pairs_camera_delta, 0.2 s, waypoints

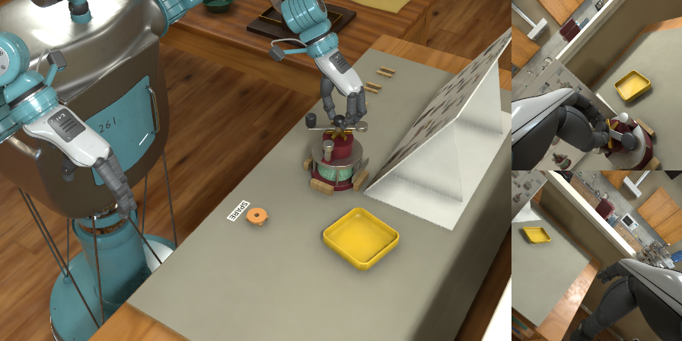R -228 28 902, 3 73 68, 83 36 -42, 96, tips 15 -12 123, 21 106 124, 4 106 125. L 166 -105 1247, 3 73 68, -77 -42 48, 17, tips 14 -30 124, 24 -62 125, 6 -62 125. Base. Camera 944, -3 -73 -68

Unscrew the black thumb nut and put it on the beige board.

R: position x=+0 y=+0 z=+0 thumb thumb_x=+0 thumb_y=+0 thumb_z=+0 | L: position x=+1 y=+0 z=-1 rotation rx=-1.3 ry=-37.1 rz=-34.6 grip=-14 thumb thumb_x=+3 thumb_y=-19 thumb_z=-6 index index_x=-2 index_y=+9 index_z=-2 middle middle_x=+0 middle_y=+9 middle_z=-4 | base forward=+0 left=+0 turn_left=+0.0
